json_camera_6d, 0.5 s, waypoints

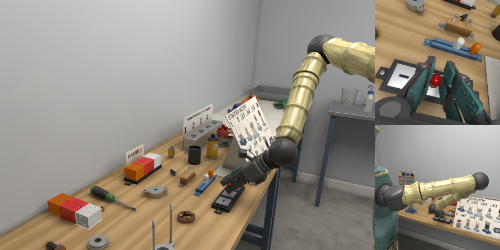R 149 208 1056, -66 53 53, 47 -26 84, 18. Camera 1435, 3 -95 -31
{"arm": {"position": [0.149, 0.208, 1.056], "rotation": [-0.590, -0.804, 0.073, 0.466, -0.264, 0.844], "gripper": 0.018}}

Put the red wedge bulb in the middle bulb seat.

{"arm": {"position": [0.149, 0.216, 1.059], "rotation": [-0.588, -0.805, 0.073, 0.466, -0.264, 0.844], "gripper": 0.009}}
